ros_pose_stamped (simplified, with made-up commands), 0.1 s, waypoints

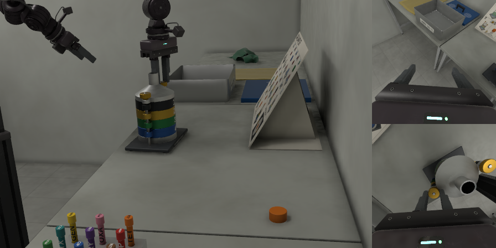R 396 -119 171, 0 0 -100, -99 -11 0, 29. L 375 256 211, 70 -12 -70, -17 -99 0, 95. Base. Camera -447 -1127 438, 65 70 -30, 72 -69 -5
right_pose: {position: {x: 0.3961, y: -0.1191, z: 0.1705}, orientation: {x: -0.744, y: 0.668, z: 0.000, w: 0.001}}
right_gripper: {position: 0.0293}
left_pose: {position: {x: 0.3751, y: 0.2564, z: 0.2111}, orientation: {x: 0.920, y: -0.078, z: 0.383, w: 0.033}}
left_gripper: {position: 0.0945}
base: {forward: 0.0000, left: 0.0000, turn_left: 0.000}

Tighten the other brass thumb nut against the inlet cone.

right_pose: {position: {x: 0.3961, y: -0.1186, z: 0.1703}, orientation: {x: -0.708, y: 0.706, z: 0.001, w: 0.001}}
right_gripper: {position: 0.0172}
left_pose: {position: {x: 0.3756, y: 0.2571, z: 0.2111}, orientation: {x: 0.920, y: -0.084, z: 0.380, w: 0.035}}
base: {forward: 0.0000, left: -0.0001, turn_left: 0.000}
